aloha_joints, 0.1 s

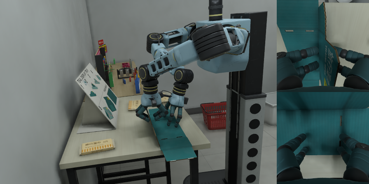R joints 88 -14 -115 98 -114 74 29, 318 121 23, 33 1 -94, 2 -100 0, 75, tips 19 -46 131, 19 46 131, -19 46 131, -19 -46 131. L joints 106 55 -124 117 -94 66 62, 416 220 73, 3 1 -100, 100 2 3, 19, tips 19 20 108, 19 -16 105, -19 -16 105, -19 19 108. Torso joints 713. Base. Camera 502 1117 507, -4 -95 -31, -99 8 -10
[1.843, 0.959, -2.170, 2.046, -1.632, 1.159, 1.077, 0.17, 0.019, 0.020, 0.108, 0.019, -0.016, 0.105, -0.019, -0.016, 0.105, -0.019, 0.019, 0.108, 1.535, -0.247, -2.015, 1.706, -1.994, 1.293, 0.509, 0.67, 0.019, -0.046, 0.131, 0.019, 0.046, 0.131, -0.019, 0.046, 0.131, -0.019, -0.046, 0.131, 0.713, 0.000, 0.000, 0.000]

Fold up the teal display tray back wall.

[1.797, 1.037, -2.185, 2.186, -1.863, 1.114, 1.221, 0.03, 0.019, 0.011, 0.103, 0.019, -0.004, 0.098, -0.019, -0.004, 0.098, -0.019, 0.005, 0.099, 1.520, -0.265, -2.035, 1.680, -2.009, 1.289, 0.522, 0.68, 0.019, -0.046, 0.131, 0.019, 0.045, 0.131, -0.019, 0.040, 0.132, -0.019, -0.052, 0.131, 0.712, 0.000, 0.000, 0.000]
